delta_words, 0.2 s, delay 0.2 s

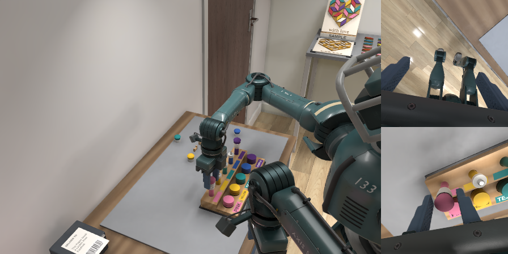R 49 804 865, 0 100 0, 59 1 81, 39. L 127 625 443, 0 100 0, -12 0 99, 110. Base. Camera 913, -1 56 83, 100 3 0

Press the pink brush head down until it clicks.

R up 32 L down 1 B500500500
